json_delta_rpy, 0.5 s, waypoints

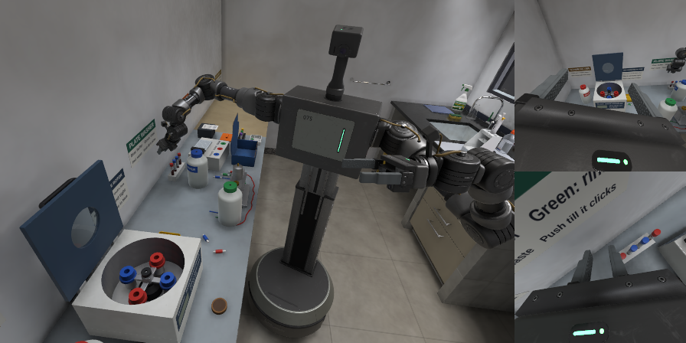R 180 -793 222, -7 -65 -76, -100 8 2, 30. L 547 158 644, 41 -91 -7, -87 -37 -32, 110. Base. Camera 1074 156 940, -76 -33 -56, -44 89 7

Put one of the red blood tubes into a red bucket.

{"right": {"position": {"x": -142.9, "y": -22.1, "z": -16.0}, "rotation": {"roll": -0.7, "pitch": -0.5, "yaw": -25.3}}, "left": {"position": {"x": 0.2, "y": 0.4, "z": -0.2}}, "base": {"forward": 0.1, "left": 0.0, "turn_left": 0.0}}
